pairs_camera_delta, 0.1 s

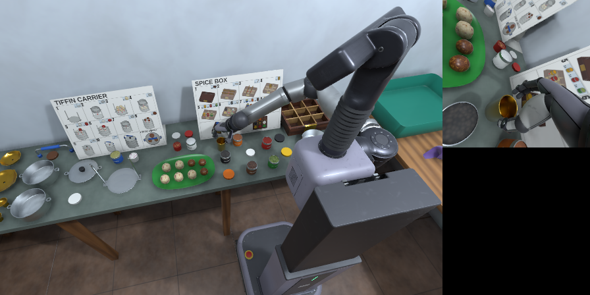R 0 -39 1116, 2 62 78, -78 -47 40, 52, tips 13 7 104, 20 72 105, 5 71 105, -8 33 56. Base. Camera 916, -2 -62 -78

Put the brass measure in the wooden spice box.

position x=+0 y=+9 z=+11 rotation rx=+0.0 ry=+0.0 rz=+0.1 grip=-10 thumb thumb_x=+0 thumb_y=+6 thumb_z=+0 index index_x=+0 index_y=-5 index_z=+0 middle middle_x=+0 middle_y=-4 middle_z=+0 ring ring_x=+0 ring_y=+0 ring_z=-1 | base forward=+0 left=+0 turn_left=+0.0
